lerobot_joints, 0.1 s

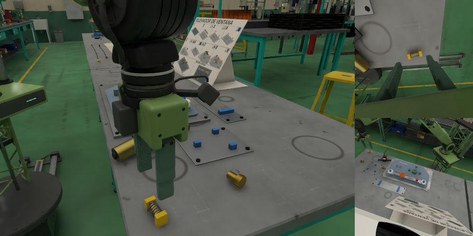R joints 18 52 63 0 65 -69, 1020 -312 71, 0 0 -100, 78 -62 0, 60. Torso joints 561. Base. Camera 1150 -559 301, -32 85 -42, 94 35 -1
{"j1.pos": 18.0, "j2.pos": 52.2, "j3.pos": 63.1, "j4.pos": 0.0, "j5.pos": 64.8, "j6.pos": -69.4, "grip.pos": 57, "t1.pos": 560.8, "forward.pos": 0.0, "left.pos": 0.0, "turn_left.pos": 0.0}

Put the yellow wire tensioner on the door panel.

{"j1.pos": 18.1, "j2.pos": 53.2, "j3.pos": 63.8, "j4.pos": -0.1, "j5.pos": 63.0, "j6.pos": -69.5, "grip.pos": 57, "t1.pos": 560.9, "forward.pos": 0.0, "left.pos": 0.1, "turn_left.pos": 0.0}
